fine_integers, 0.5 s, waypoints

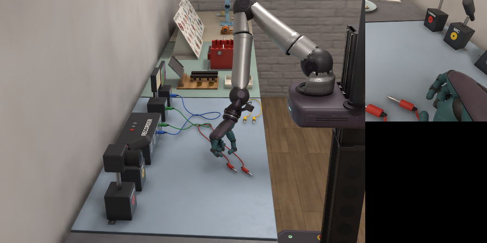R 391 177 33, -19 29 -94, 83 55 0, 11, tips 18 28 107, 17 66 108, 7 43 74, -10 40 66, -21 39 59. Base. Camera 358 1635 864, 12 -90 -42, -99 -11 -4
39092,17694,3345,-13384,-24849,-2337,1129,1757,2819,10664,1740,6576,10763,667,4321,7434,-968,4018,6600,-2126,3882,5925,0,0,0

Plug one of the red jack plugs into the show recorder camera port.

38040,19252,2479,-13404,-24842,-2415,1134,1739,2789,10631,1728,6615,10762,666,4306,7394,-975,4016,6588,-2101,3884,5926,-3,2,1
